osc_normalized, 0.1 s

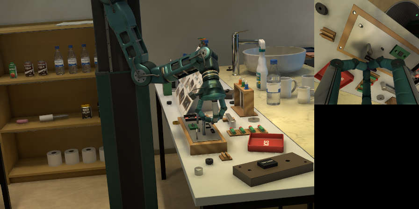R 318 324 903, 0 0 -100, -100 -1 0, 4, tips 0 -7 134, 11 6 137, -9 5 137. Base. Camera 1736 48 1373, -96 5 -26, 7 100 -7

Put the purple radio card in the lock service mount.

[0.000, -0.001, -0.022, 0.000, 0.000, 0.000, 1.00, 0.000, 0.000, 0.000, 0.000, 0.000, 0.000, 0.000, 0.006, 0.000, 0.000, 0.000, 0.000]
